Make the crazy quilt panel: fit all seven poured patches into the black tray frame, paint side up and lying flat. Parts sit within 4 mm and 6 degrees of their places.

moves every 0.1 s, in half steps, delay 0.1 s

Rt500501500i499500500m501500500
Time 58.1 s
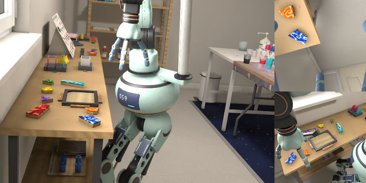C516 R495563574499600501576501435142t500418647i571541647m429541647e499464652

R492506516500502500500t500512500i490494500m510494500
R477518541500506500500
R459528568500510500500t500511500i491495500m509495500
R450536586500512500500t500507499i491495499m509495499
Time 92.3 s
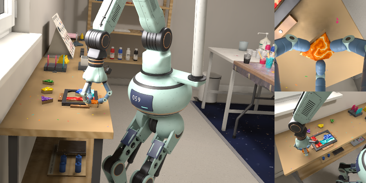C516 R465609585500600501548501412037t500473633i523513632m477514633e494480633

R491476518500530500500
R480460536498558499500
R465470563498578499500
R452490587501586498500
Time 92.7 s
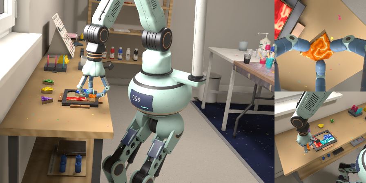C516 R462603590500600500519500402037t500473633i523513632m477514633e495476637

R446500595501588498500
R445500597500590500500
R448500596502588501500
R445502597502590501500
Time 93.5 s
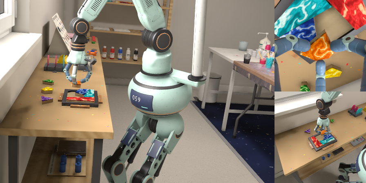C516 R439604632501600499409500460037t500474633i522513632m477514633e487472654

R479528542502542501500
R493532517502518501500
R499522504
hold
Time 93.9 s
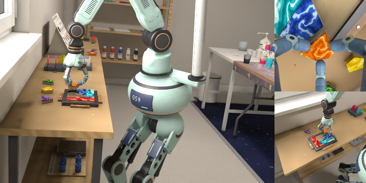C516 R436609640501600500401501486037t500474633i522513632m477514633e481474656

R501500498
hold
hold
R500502500i498500499m502497498
R500506500502500501500
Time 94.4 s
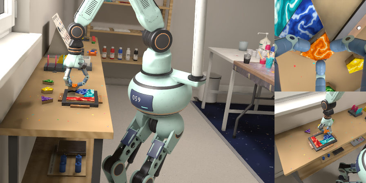C516 R436610640500600500401500485036t500474633i522513632m477514633e481475655

R500512500
R500516500499500502500
R500518500499500502500
R500516500
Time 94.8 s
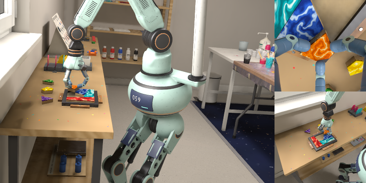C516 R436612640500600500401500485037t500474633i522513632m477514632e479476654

R499512502502500501500
hold
R499502502
R499500502499500502500
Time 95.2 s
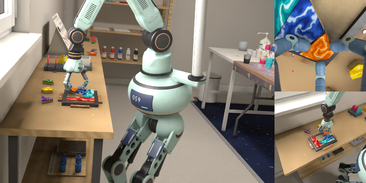C516 R435615640499600501401499485037t500473633i522513632m477514632e478477654

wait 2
Rt500502499i499499500m502498499
Rt500501500i499500500m501499500
Rt500499500i501501500m499501500
Rt500496500i503502500m497502500
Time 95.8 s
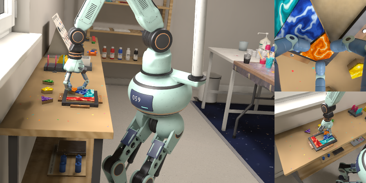C516 R435615640498600501401499485037t500473633i522513632m477514632e478477654

hold
Rm498501500
hold
hold
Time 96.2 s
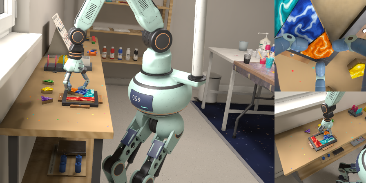C516 R435615640498600501401499485044t500470633i525515632m474515632e478477654

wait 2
R501472498501494498500
R496446493501484498500
R478448465500456500500i501500500
R458464433500428500500
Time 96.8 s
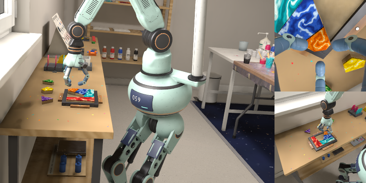C516 R434607639499600501403499475044t500470633i525515632m474515632e482474655

R443482412501414498500
R438496405501410498500
R442504406501414498500
R446508413500420500500
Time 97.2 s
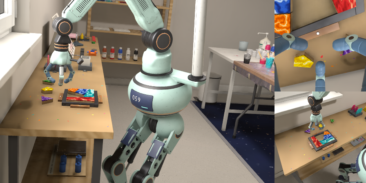C516 R422604619500600501438501422044t500469633i526515633m474515632e478479649

R455512426498432501500
R465512443498448501500
R482506468499472502500
R494502490500490500500
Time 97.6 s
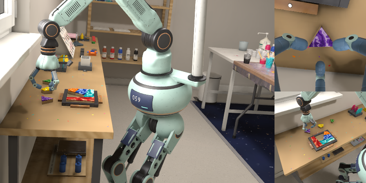C516 R413606605500600501479501402044t500469633i526515633m474515632e471489641

hold
hold
R499524502t500502500i499499500m501499500
R499548502t500502499i496497498m504497498
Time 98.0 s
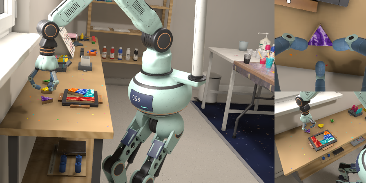C516 R413607605500600501481501402044t500469633i526515633m474515632e470490640

R498550499t500502500i499499500m501499500
R500538500
R502520501
R500506500
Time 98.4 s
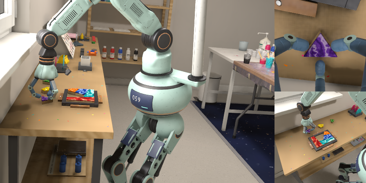C516 R413617605501600501481501402040t500472633i524514632m476514632e467495638

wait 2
Rt500505500i496498500m504498500
hold
Ri496498500
Rt500503500i496497500m504498500
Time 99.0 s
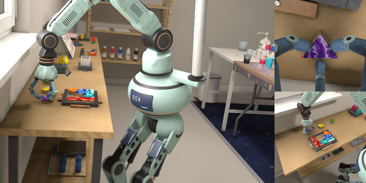C516 R413617605500600501481501402035t500475633i522513632m478513632e467495638

Rt500503500i496497500m504498500
Rt500503500
Rt500499500i499500500m501500500
Rt500501498i497498498m503498498
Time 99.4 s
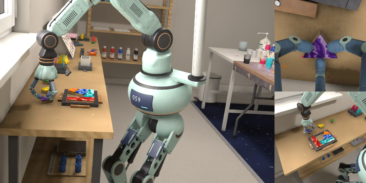C516 R413617605500600501481501402028t500478633i519511633m481511633e467495638

R500496500
R500484500t500502499i496498498m504498498
R500470500
R500458500
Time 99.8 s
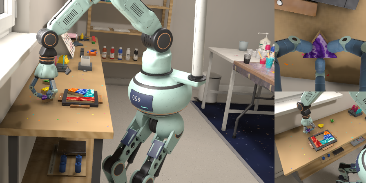C516 R413614605500600501481501402028t500477632i519510633m481511632e467494639

R500462500
R500480500
R500496500500500500500
hold
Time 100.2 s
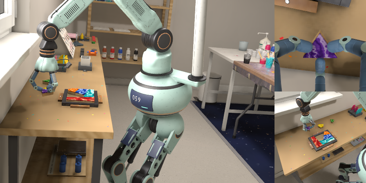C516 R413608605500600501481501402028t500477633i519510633m481511632e470491640

hold
R506486508498536499500
R513472514498574499500
R521478522498586499500
R527492530500586500500
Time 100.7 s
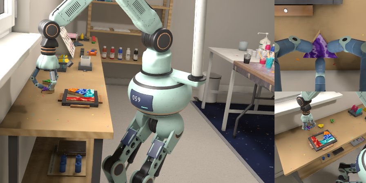C516 R414605606500600500455500411028t500477633i519510633m481511632e472488642

R531500533501586498500
R532500535499586498500
R530500535499586498500
R531500533499586498500
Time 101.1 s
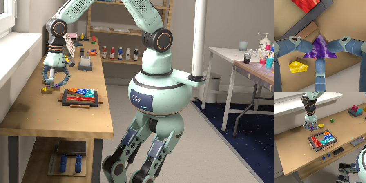C516 R421604613500600499410500457028t500477633i519510633m481511632e476482646

R531500533499586498500
R532500535499586498500
R532500535501586498500
R531500533501586498500
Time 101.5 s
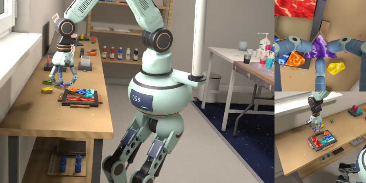C516 R428604621500600498402501521028t500477633i519510633m481511632e479478649

R531504531499586498500
R529508530499580498500
R520522520501554498500
R511530507501524498500
